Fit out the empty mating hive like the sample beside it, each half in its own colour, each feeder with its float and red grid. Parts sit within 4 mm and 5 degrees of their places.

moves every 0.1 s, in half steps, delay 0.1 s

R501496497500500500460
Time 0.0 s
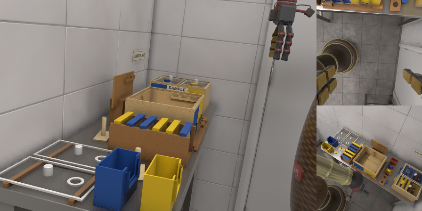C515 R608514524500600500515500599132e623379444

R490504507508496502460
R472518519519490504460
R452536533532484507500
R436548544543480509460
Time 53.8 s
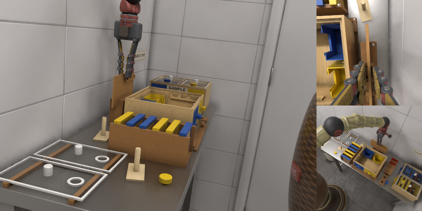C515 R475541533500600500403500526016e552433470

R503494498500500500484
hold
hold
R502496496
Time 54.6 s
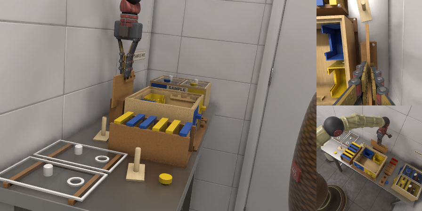C515 R475541533500600500403500526006e552434470

R503490498
R503468498
R503442498
R502418496
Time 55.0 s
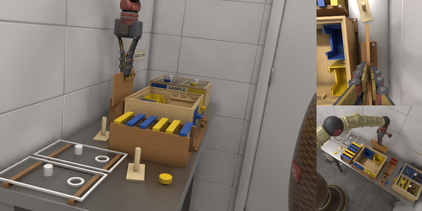C515 R475536533500600500403500526005e553431469

R507414495500504500500
R523428491501522502500
R544456487498544501500
R561474483497560502500
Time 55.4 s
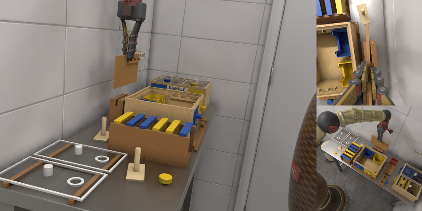C515 R479523531499600500409499541005e557420466

R566482484497568502500
R571488483499570503500
R567492481499570503500
R567494481497568502500
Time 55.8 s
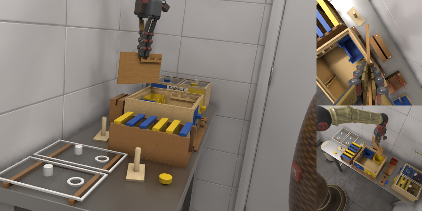C515 R493521528495600500440497580005e567407463

R567496481497568502500
R568498482497570502500
R568498482497570502500
R570502481497570502500
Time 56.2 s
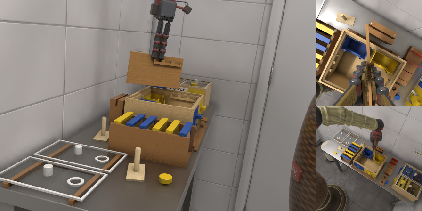C515 R507521525493600501486498599005e576398460

R565508482498566501500
R550522485498550501500
R532530490498532501500
R515522494499516498500
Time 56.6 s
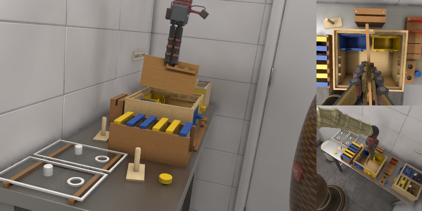C515 R517526522492600502523500597005e581395458

R505504497
hold
R504494495501500502500
hold
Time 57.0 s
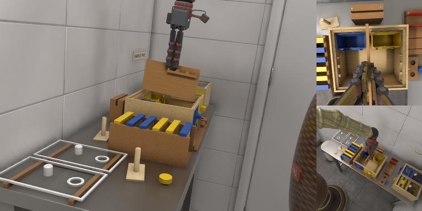C515 R518527522493600502526500597005e581395458

R503496498
hold
hold
R500496500
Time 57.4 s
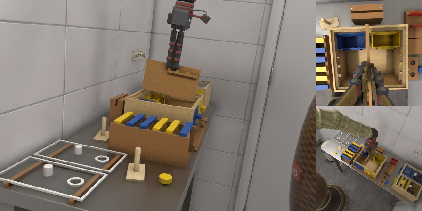C515 R518527522492600502526500597005e581395459

R500498500
hold
hold
hold
R502506496
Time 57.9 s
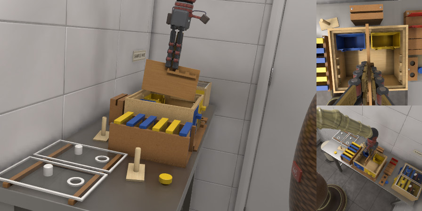C515 R517528523492600502526500597005e580396459

R503514498
R508514494
R511508495
R509512496
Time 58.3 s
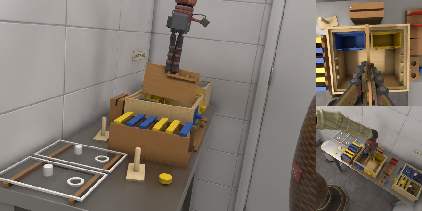C515 R518531522492600502526500597005e580397460

R503520498
R493536500497500492500
R487548502497500485500
R488562501498500487500
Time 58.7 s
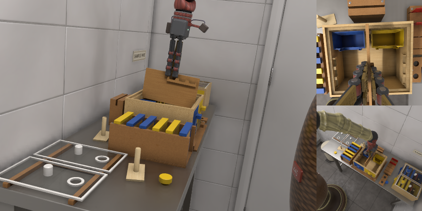C515 R518536523495600501526500597005e578400462

R494566499
R502560496
R503554498
R502544496
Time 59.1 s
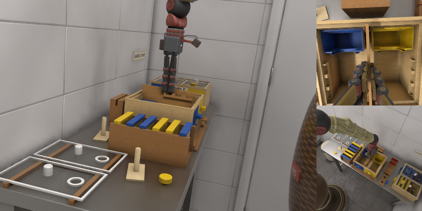C515 R516552523499600501526500597005e570411467

R501532497
R501512497
hold
hold
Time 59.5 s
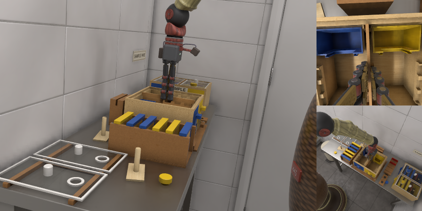C515 R516557523499600501526499597006e569413468

R503500498498500501510
R503500498498500501507
hold
hold
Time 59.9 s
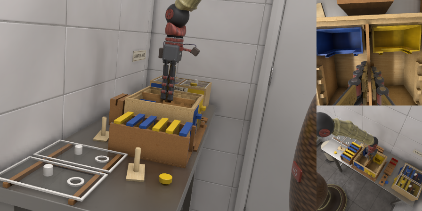C515 R516557523499600500526500597009e569414469

hold
hold
R502484496
R502460496
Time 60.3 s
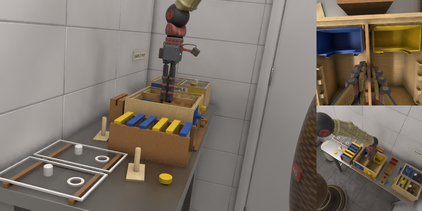C515 R516556523499600500526500597013e569413468

R501444504501488502500
R499450516500468500500
R498468528500452500500
R493482536502440499500
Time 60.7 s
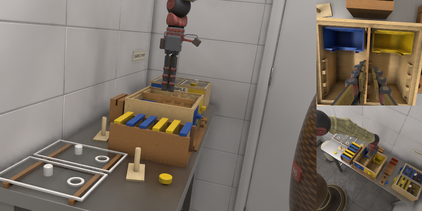C515 R516548525499600500511500599013e571409467

R493490539502434499500
R493494539500432500500
R494494538500432500500
R494496538500432500500
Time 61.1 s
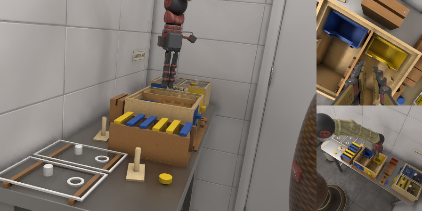C515 R514547535499600500459500591013e571414472

R494496538501432502500
R494498538501432502500
R493498539503432501500
R494500538502432499500
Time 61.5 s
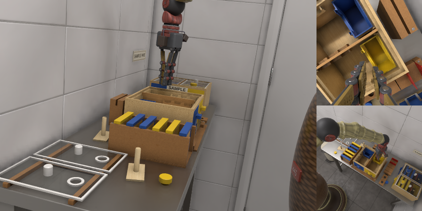C515 R512546542499600499424500565013e570418475

R494500533500438500500
R495500528501450502500
R497500517501466502500
R501500504
